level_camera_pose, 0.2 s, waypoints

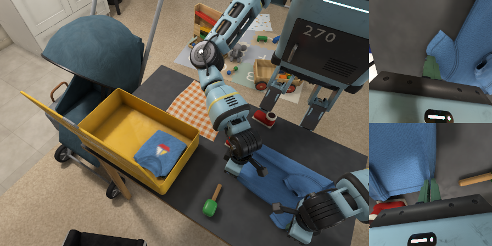R 178 791 333, 0 100 0, -52 0 -85, 5. L 337 791 141, 0 100 0, 53 0 85, 0. Base. Camera 806, 0 82 57, 100 0 0
R545698333500600500448500415005 L584698285500600500553500585000 B500500500

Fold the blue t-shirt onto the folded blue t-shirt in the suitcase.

R544698334500600500448500415006 L584696285500600500553500585000
